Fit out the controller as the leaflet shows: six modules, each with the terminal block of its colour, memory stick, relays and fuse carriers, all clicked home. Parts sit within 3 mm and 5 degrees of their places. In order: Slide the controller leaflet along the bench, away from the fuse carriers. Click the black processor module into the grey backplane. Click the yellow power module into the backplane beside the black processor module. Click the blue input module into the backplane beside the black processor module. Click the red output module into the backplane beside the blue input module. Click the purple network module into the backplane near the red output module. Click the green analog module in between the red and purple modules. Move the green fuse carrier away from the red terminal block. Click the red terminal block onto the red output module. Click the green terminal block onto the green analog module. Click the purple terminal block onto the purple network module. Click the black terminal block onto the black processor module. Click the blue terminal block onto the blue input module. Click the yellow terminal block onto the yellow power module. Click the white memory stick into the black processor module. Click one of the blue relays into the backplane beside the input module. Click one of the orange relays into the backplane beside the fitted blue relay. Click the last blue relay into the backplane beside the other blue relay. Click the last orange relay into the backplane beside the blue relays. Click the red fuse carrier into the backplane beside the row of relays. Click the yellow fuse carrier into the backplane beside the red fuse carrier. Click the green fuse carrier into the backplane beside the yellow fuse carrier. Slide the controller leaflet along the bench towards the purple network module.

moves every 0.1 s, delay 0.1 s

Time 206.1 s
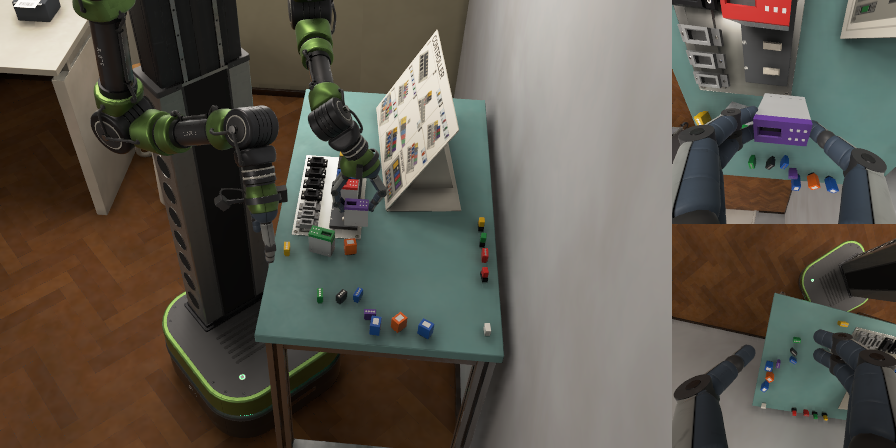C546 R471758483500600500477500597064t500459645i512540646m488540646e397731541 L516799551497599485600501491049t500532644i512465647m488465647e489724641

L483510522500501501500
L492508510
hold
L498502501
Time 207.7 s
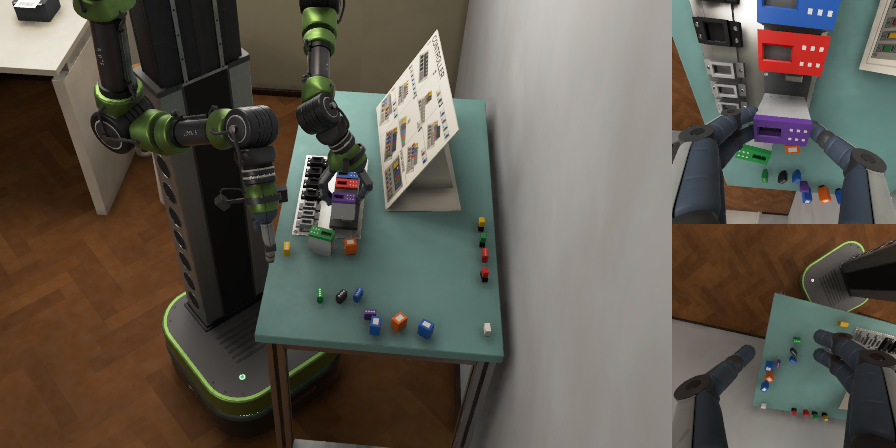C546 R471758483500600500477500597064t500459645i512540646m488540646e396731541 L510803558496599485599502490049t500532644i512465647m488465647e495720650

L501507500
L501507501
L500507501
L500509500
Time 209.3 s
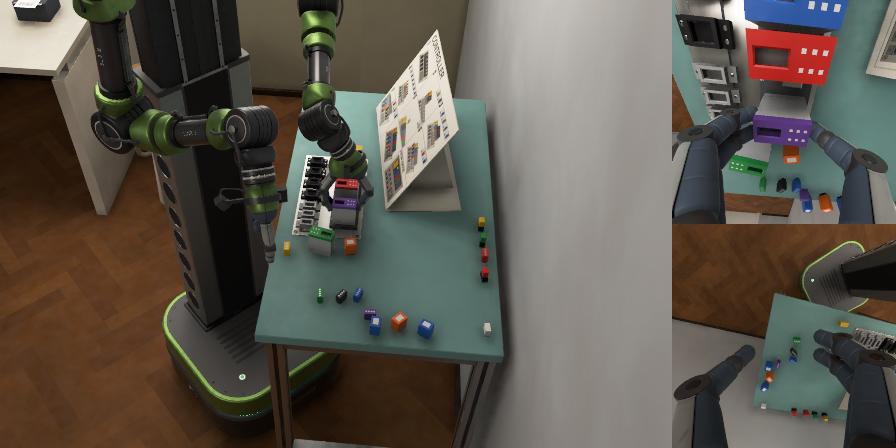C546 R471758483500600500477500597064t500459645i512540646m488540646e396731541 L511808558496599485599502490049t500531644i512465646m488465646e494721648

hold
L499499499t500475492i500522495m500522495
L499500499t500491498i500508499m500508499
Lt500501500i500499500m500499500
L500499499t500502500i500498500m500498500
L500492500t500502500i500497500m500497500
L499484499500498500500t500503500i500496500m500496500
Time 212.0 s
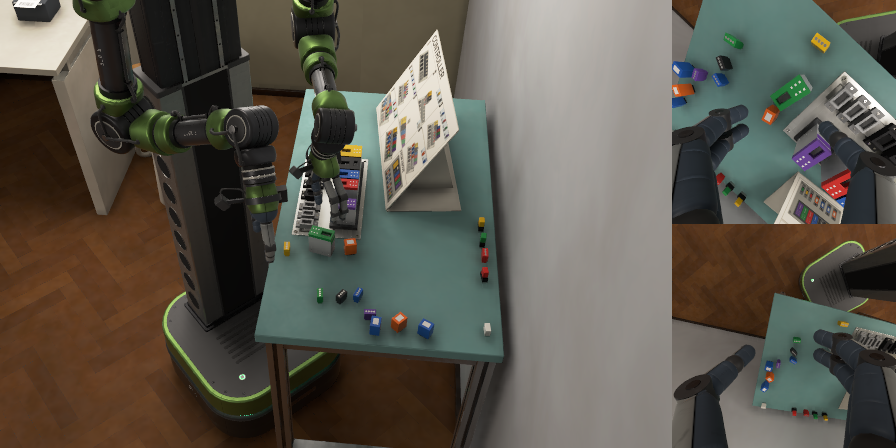C546 R471758483500600500477500597064t500459645i512540646m488540646e397731541 L500795542509596473447527580078t500548646i512453646m488453647e491729627

L492508487513457512500
L493511487514461511500
L494512491512472508500
L496512494509484505500
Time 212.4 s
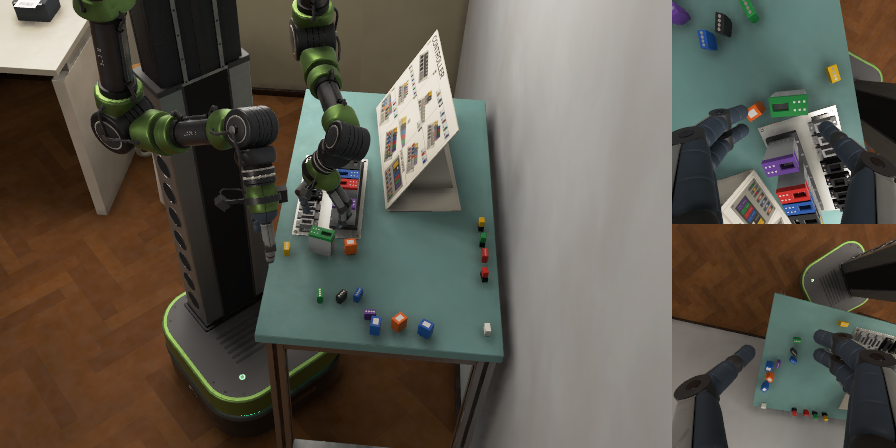C546 R471758483500600500477500597064t500459645i512540646m488540646e396731541 L498797538504600491412508547078t500548646i512453646m488453647e491731618

L498509498505493503500
L499505499
L499502501501499500500
hold
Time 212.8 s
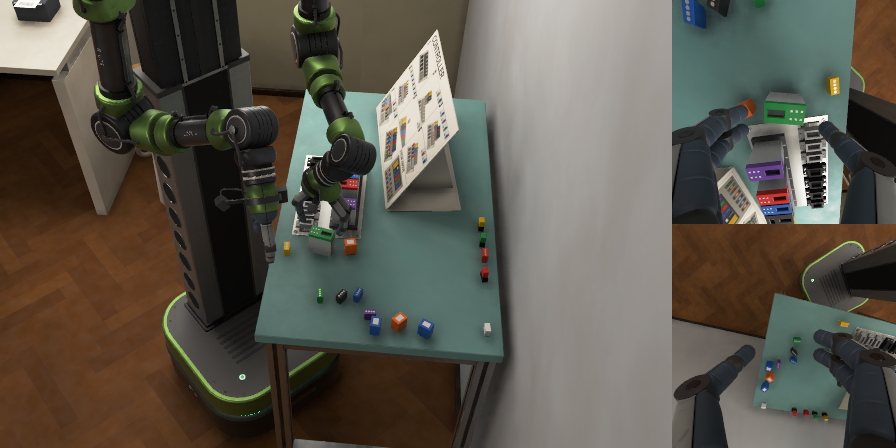C546 R471758483500600500477500597064t500459645i512540646m488540646e396731541 L497800536500600499406500534078t500548646i512453646m488453647e492732613

L499500501
L499500501500500500500
hold
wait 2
L500506501t500496500i500505500m500504500
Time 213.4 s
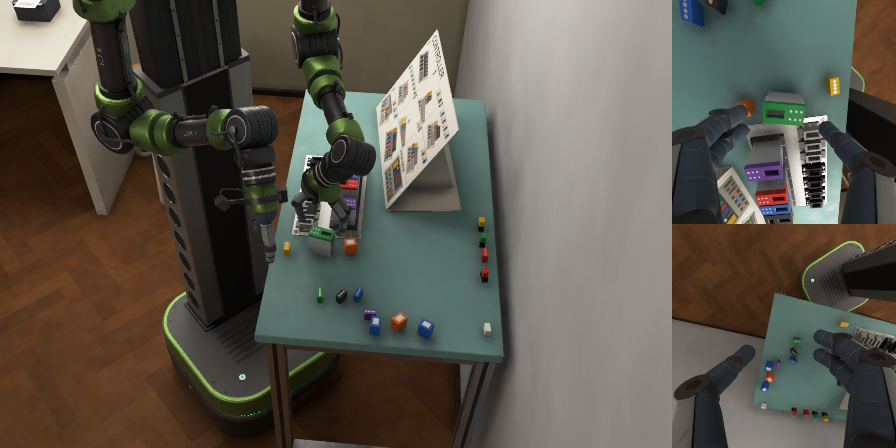C546 R471758483500600500477500597064t500459645i512540646m488540646e396731541 L497801537500600500406500533078t500548646i512453646m488453647e492732613

L500514501m500505500
L500522501t500496500i500505500m500505500
L499525501t500496500i500505500m500505500
L499522501t500495500i500505500m500505500
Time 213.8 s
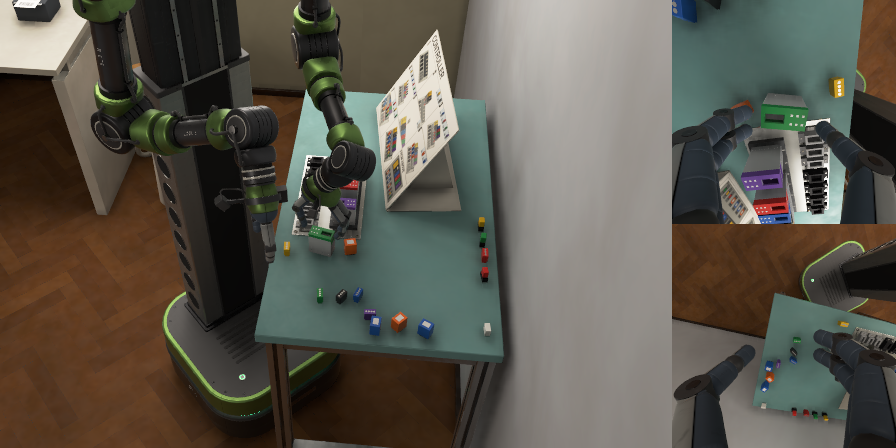C546 R471758483500600500477500597064t500459645i512540646m488540646e397731541 L497806537500600500406500533069t500544646i512458646m488458647e492732612

L500516501t500495500i500505500m500505500
L500509501t500495500i500505500m500505500
Lt500495500i500505500m500505500
Lt500495500i500505500m500505500
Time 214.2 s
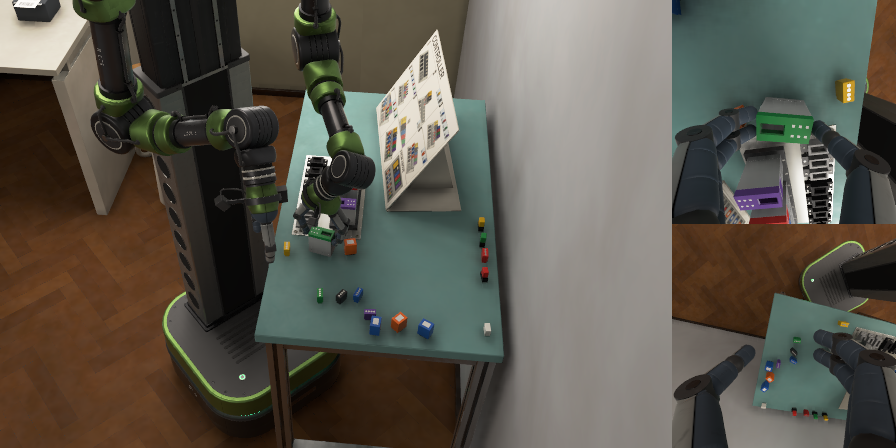C546 R471758483500600500477500597064t500459645i512540646m488540646e396731541 L497811537500600500406500533057t500538646i512464646m488463647e493732611

Lt500495500i500505500m500505500
Lt500499499i500501500m500501500
Lt500486496i500510498m500510498
Lt500473491i500520495m500520495
Lt500465487i500527492m500527492
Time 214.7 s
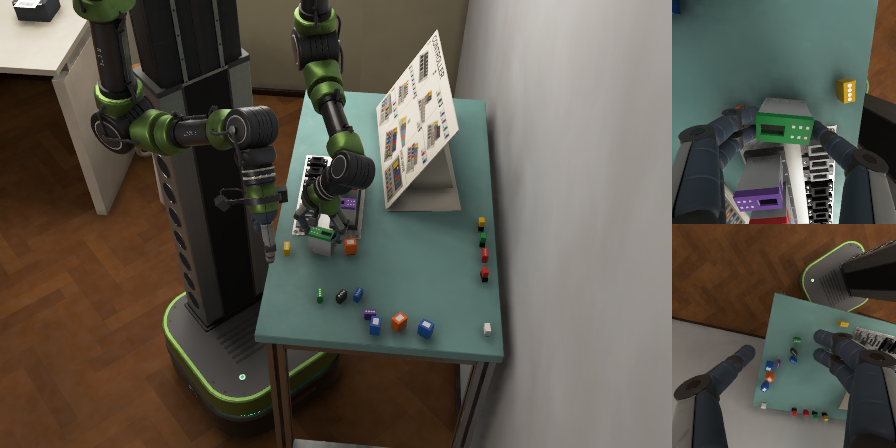C546 R471758483500600500477500597064t500459645i512540646m488540646e396731541 L497811537500600500406500533051t500534645i512466646m488466647e493732611

Lt500467488
Li500529492m500529492
L499495501499500500500
L500488501498500500500
L501477504495507498500
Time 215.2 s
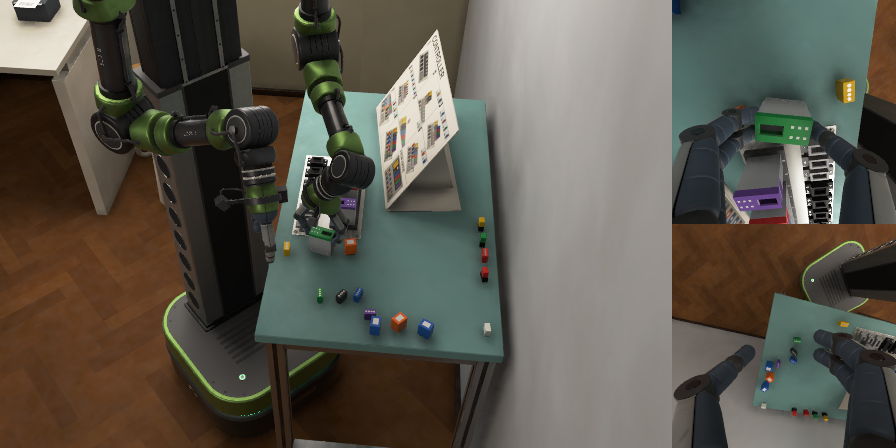C546 R471758483500600500477500597064t500459645i512540646m488540646e397731541 L497811537500600500406500533049t500533644i512466646m488466646e493732611

L503467510491518496500
L505462515487529493500
L506464519485537491500
L507470520485542489500
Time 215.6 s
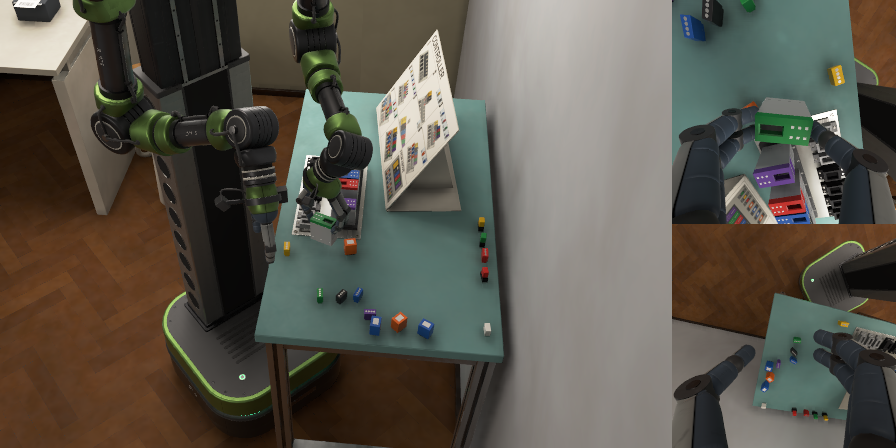C546 R471758483500600500477500597064t500459645i512540646m488540646e397731541 L498801539503599489415509551049t500533644i512466646m488466646e491731618

L507476519486544488500
L507481518488545487500
L506483517491546486500
L506485516494546486500
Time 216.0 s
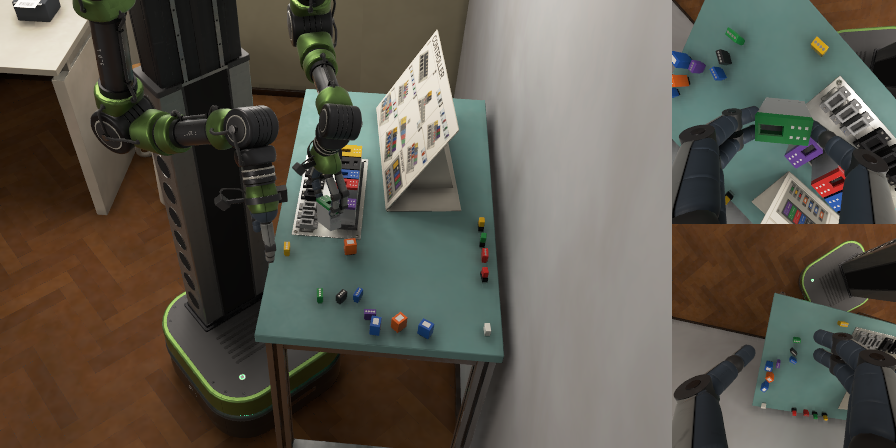C546 R471758483500600500477500597064t500459645i512540646m488540646e396731541 L501793545506595470451529582049t500533644i512466646m488466646e489728630

L506487515498546486500
L507488515501546486500
L507489514504547486500
L507489514506547486500
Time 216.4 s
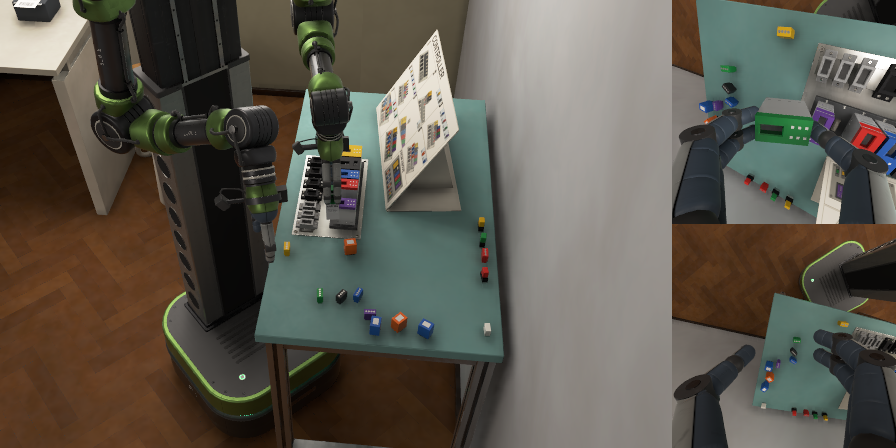C546 R471758483500600500477500597064t500459645i512540646m488540646e397731541 L503789550503594465504535594049t500533644i512466646m488466646e490726638

L506490514509546487500
L507491515512546489500
L507491515514545490500
L508492516515545491500
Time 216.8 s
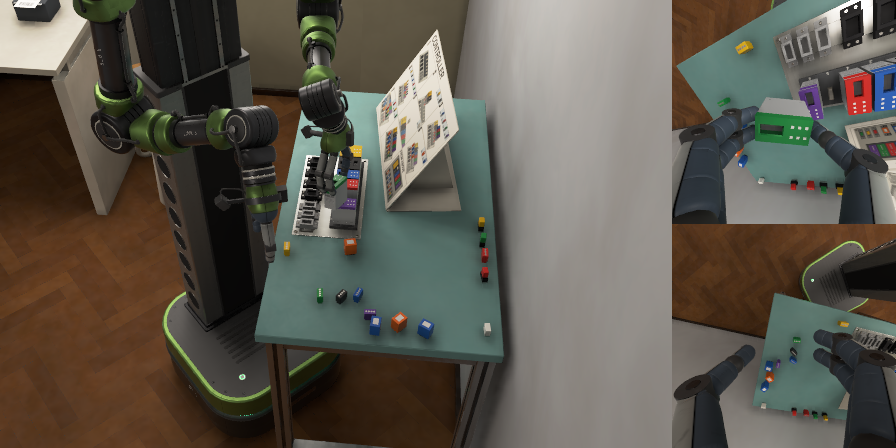C546 R471758483500600500477500597064t500459645i512540646m488540646e397731541 L506785554499596474555522580049t500533644i512466646m488466646e494724641

L508493517515546493500
L509496518514546494500
L509499519512547496500
L509504519509546497500
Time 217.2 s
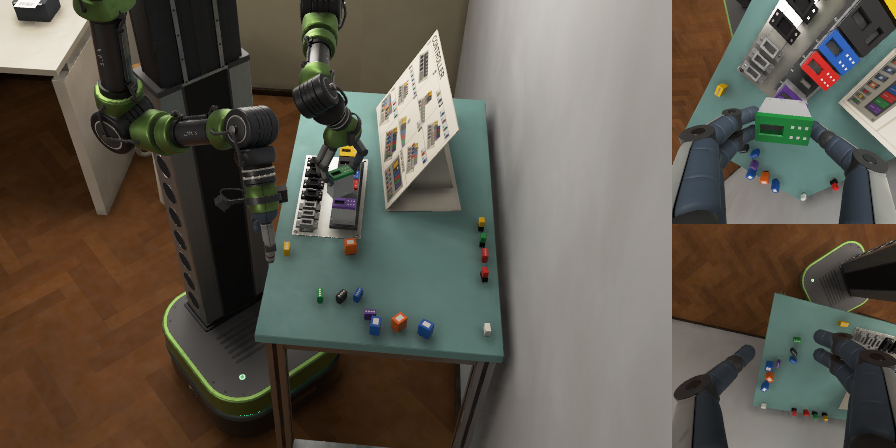C546 R471758483500600500477500597064t500459645i512540646m488540646e396731541 L508784560498600491589506544049t500533644i512466646m488466646e496723643

L508510518506544498500
L506514515504536499500
L504516511502525499500
L502514506501514499500
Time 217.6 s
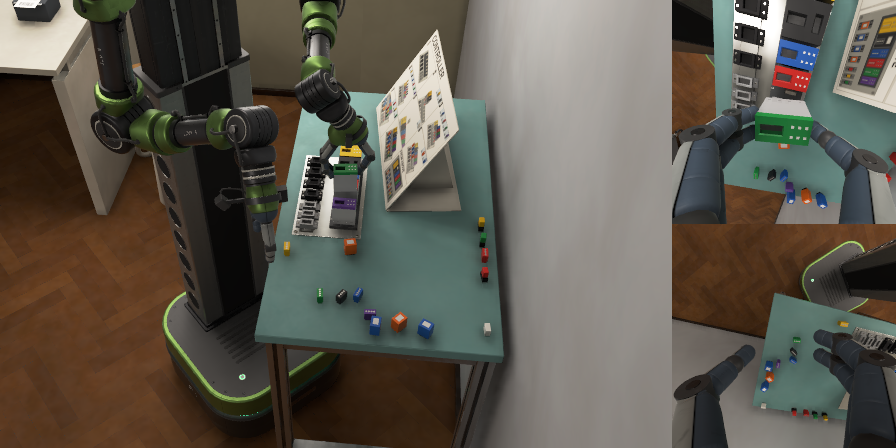C546 R471758484500600500477500597064t500459645i512540646m488540646e397731541 L511787566497600500600503499049t500533644i512466646m488466646e495719650

L500510502
L500505501499502500500
hold
hold
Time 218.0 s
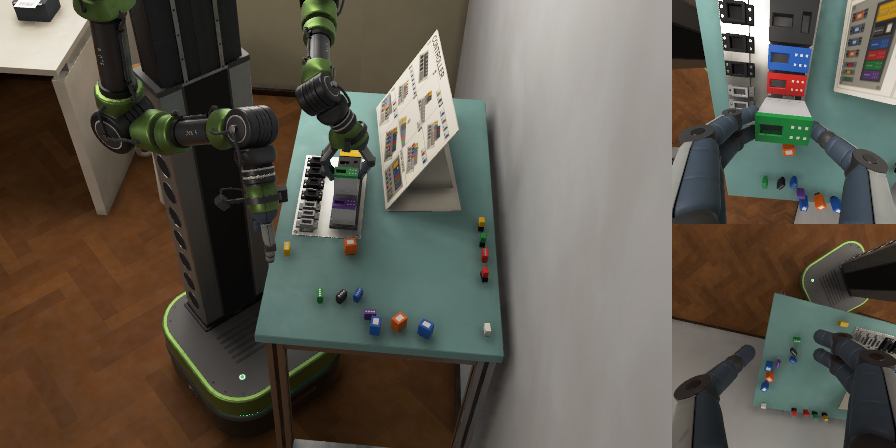C546 R471758483500600500477500597064t500459645i512540646m488540646e396731541 L512790567498600500600502490049t500533644i512466646m488466646e495718653

L499499500
hold
hold
L499502500
L499506500501500500500
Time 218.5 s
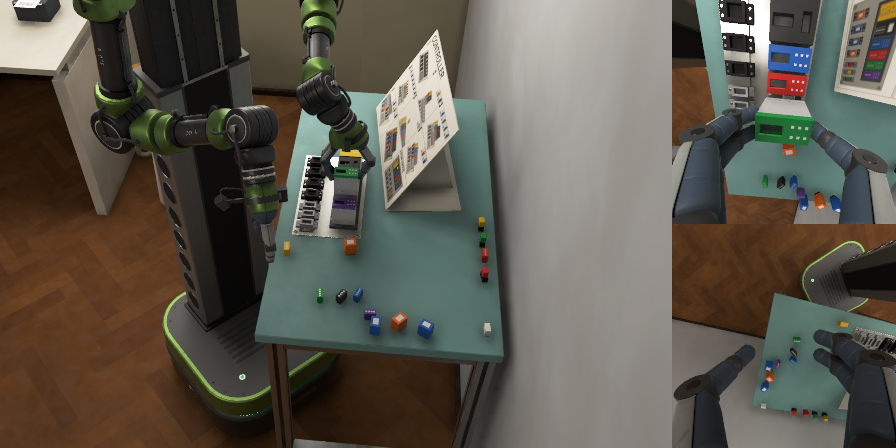C546 R471758484500600500477500597064t500459645i512540646m488540646e397731541 L512790567498600500600502490049t500533644i512466646m488466646e494718653

L499514500
L499521500
L499525500
L500526500
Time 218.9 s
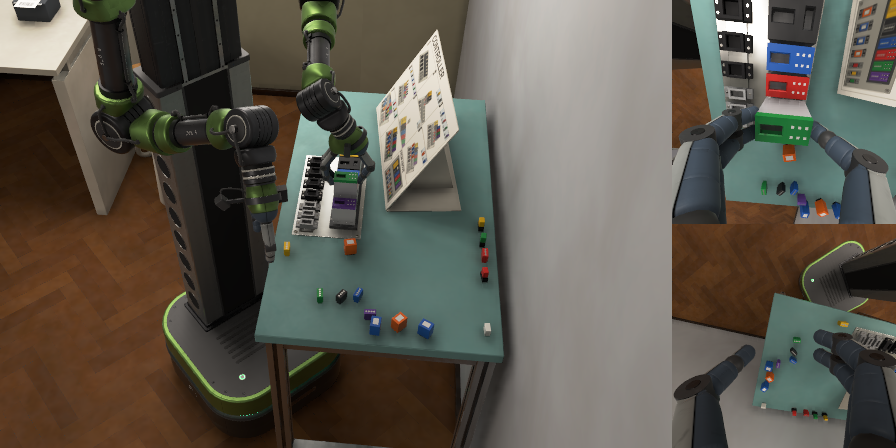C546 R471758484500600500477500597064t500459645i512540646m488540646e396731541 L511795567498600501600503491049t500533644i512466646m488466646e495719652

L500525500t500468490i500529491m500529491
L500524500
L499520500
L499516500
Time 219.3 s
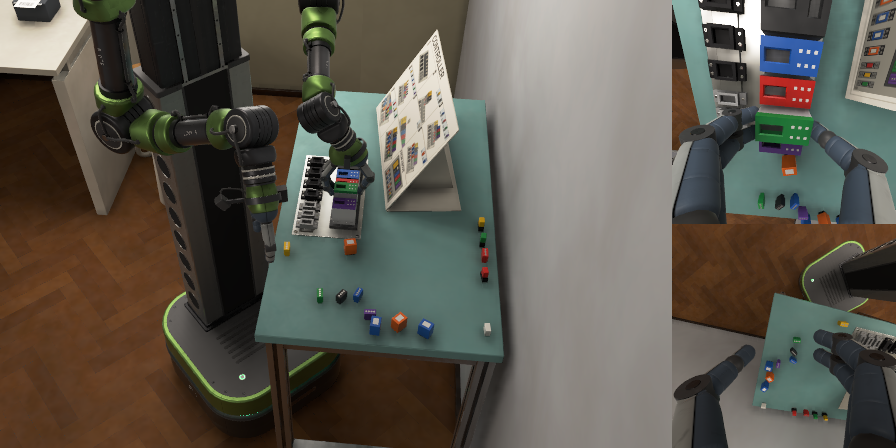C546 R471758483500600500477500597064t500459645i512540646m488540646e396731541 L512804567497600501600503490049t500533645i512467646m488467646e494720650

L499514500
L499513500
L499514501
L500514502
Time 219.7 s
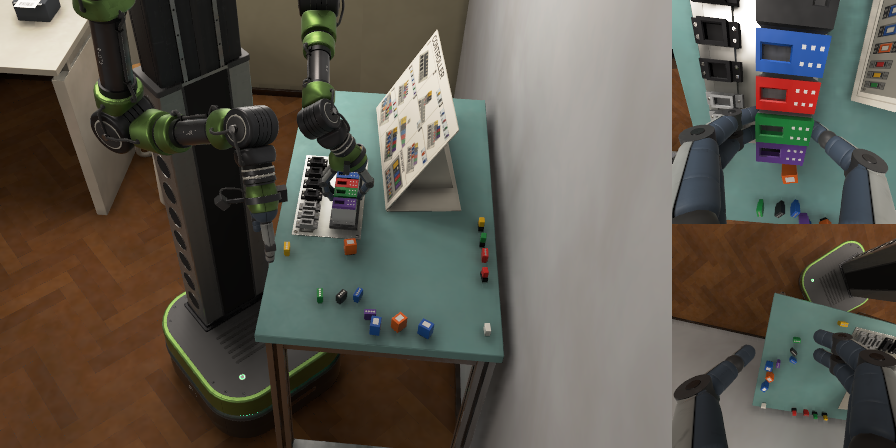C546 R471758484500600500477500597064t500459645i512540646m488540646e396731541 L511807566498600500600502490049t500533645i512467646m488467646e495721648

L500512501t500466487i500527493m500527492
L500510501
L500506501500500501500
L500502501
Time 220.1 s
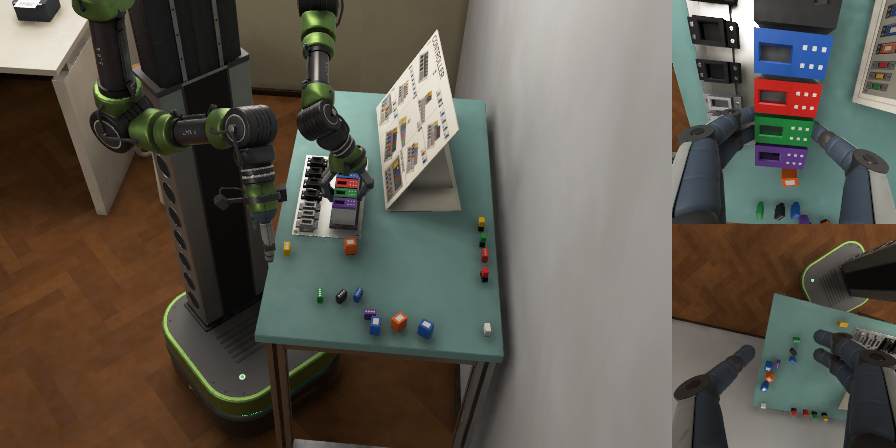C546 R471758484500600500477500597064t500459645i512540646m488540646e396731541 L511808567498600500600502490049t500533644i512467646m488466646e494721648

L500499501
L499497500
L499496500
hold
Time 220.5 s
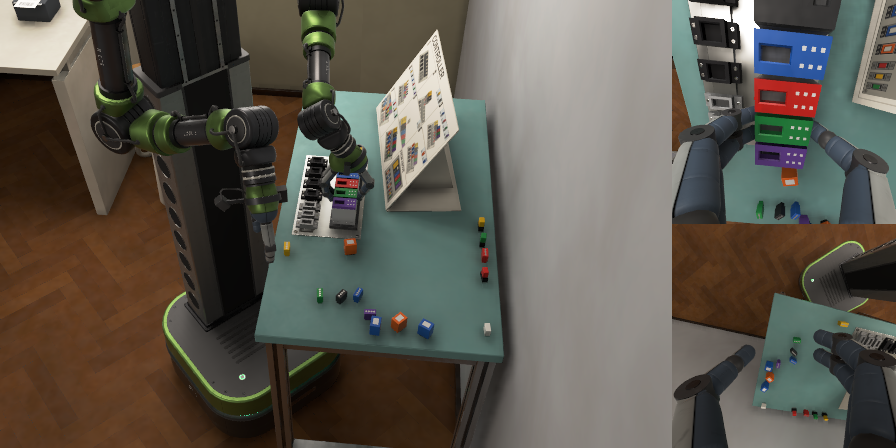C546 R471758483500600500477500597064t500459645i512540646m488540646e396731541 L512808567497600500599503490049t500533644i512466646m488466646e494721648

hold
L499497500
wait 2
L499499500t500483496i500515497m500514497
L499500500t500500499i500501500m500501500
Lt500501500i500499500m500499500
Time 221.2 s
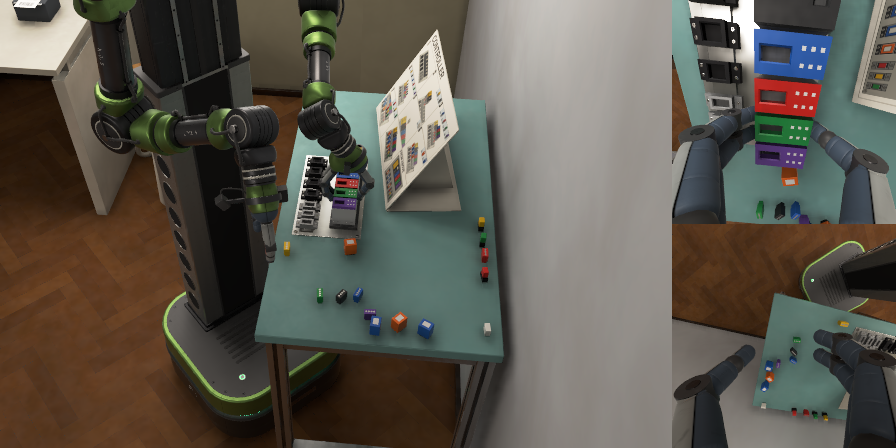C546 R471758483500600500477500597064t500459645i512540646m488540646e397731541 L512808567497600500599503490050t500533644i512466646m488466646e494721648

L499498500t500502500i500497500m500497500
L500493500t500502500i500496500m500496500
L501485500t500504500i500496500m500496500
L504474499500499500500t500505501
